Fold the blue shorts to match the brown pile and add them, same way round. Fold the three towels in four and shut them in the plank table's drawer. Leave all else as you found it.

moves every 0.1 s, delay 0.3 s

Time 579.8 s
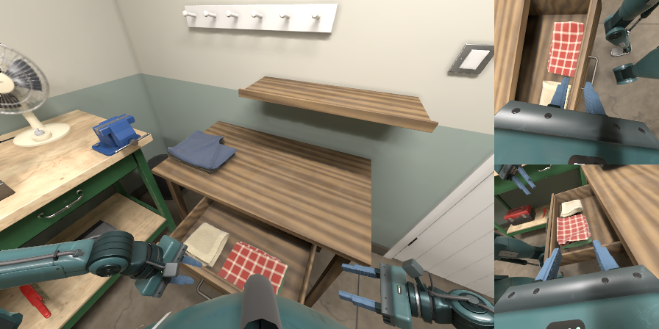C541 R562636292422547541546500589060e627574207 L466638294551584517458542419030e373565257 E503540

L497526490508500496500
L498526492508500496500
L500526494509500495500
L502525495509500495500
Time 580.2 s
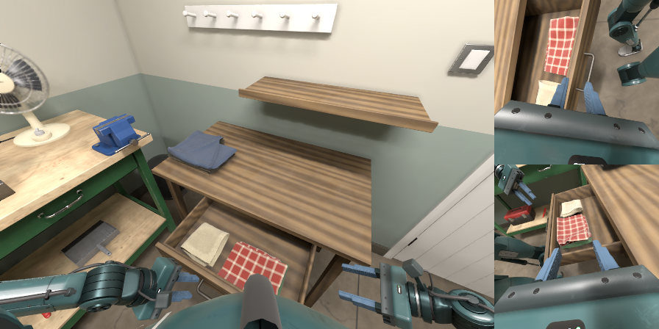C541 R562636292422547541546500589060e627574207 L464649289555579526461552424030e373569252 E503540

L503524497509500496500
L503523498509500496497
L504522499509500496500
L504521499508499496500
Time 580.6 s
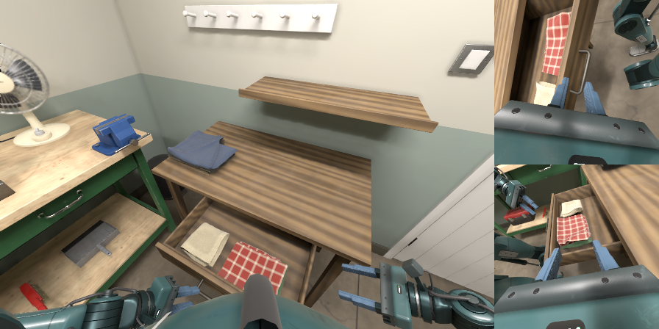C541 R562636292422547541546500589060e627574207 L464659286561571535465563431030e375578244 E503540

L506520501506499497500
L508518503
L512515507501500500500
L515513510
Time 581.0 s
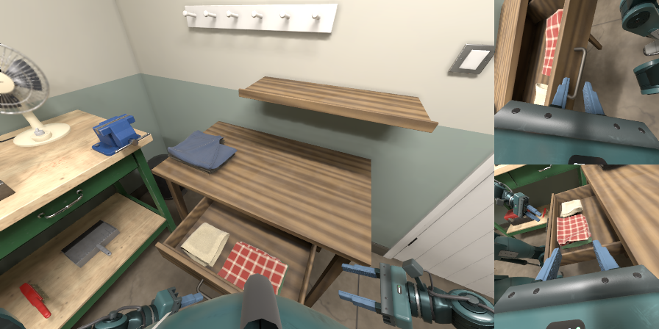C541 R562636292422547541546500589060e627574207 L466669285565563543469573439027e381589231 E503540

L516512511
L514510511
L508505506
L503501502
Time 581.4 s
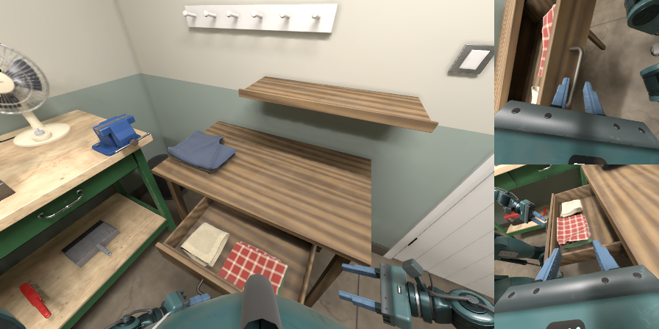C541 R562636292422547541546500589060e627574207 L471675289565562544469574441027e387596234 E503540

L500500500
hold
L499500500500500500473
hold
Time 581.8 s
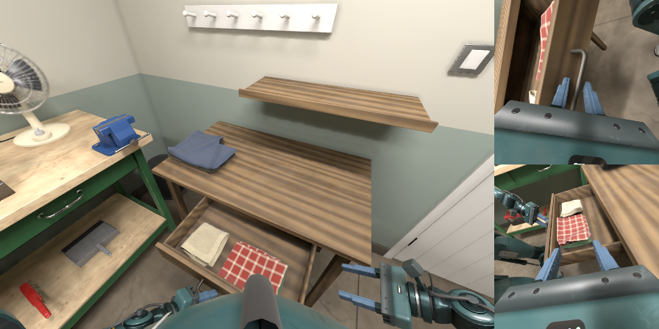C541 R562636292422547541546500589060e627574207 L474677291565562544469574440027e388597236 E503540

L500500500
hold
hold
hold
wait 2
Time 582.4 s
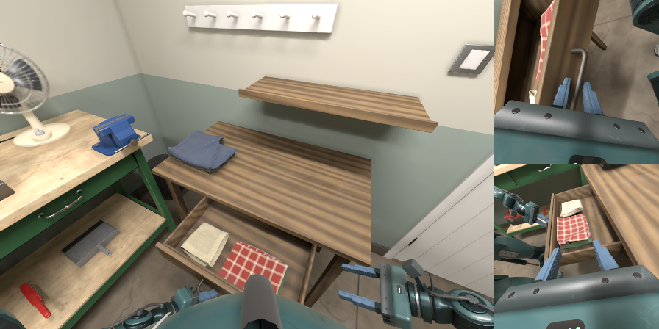C541 R562636292422547541546500589060e627574207 L474677291565562544469574440016e388597236 E503540

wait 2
L502499503
L504499506
L506499511
L508499516
L510499518
